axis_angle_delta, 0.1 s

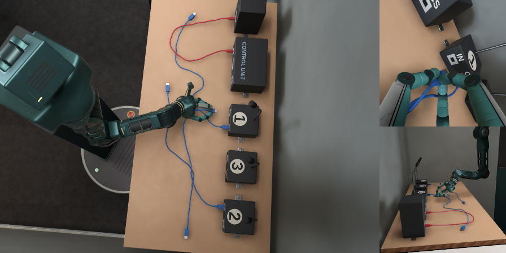R 371 300 55, 74 45 -50, 66 -61 43, 5, tips 0 -15 152, 1 0 145, -15 8 153. Base. Camera 483 -72 1487, -10 18 -98, 87 49 0

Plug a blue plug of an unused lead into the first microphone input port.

position: 0.5 0.4 -0.6; rotation: 0.00 0.00 1.00 3.9; gripper: 0.0; thumb: 0.0 1.9 -1.0; index: -0.7 -0.4 -0.5; middle: 2.4 -1.4 -1.6
base: 0.0 0.0 0.0
